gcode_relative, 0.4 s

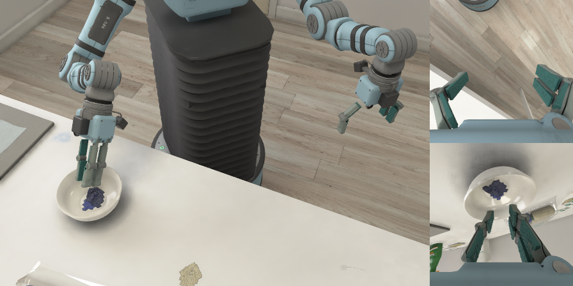R 445 -451 839, 50 -42 -76, 82 52 25, 30. L 552 212 861, 0 0 -100, 0 100 0, 120. Camera 1046 -372 1571, -61 24 -76, 36 93 0

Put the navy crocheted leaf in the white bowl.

T1 G91 G1 X12.1 Y-10.3 Z59.3 A0.1 B0.0 C0.1 S70.3
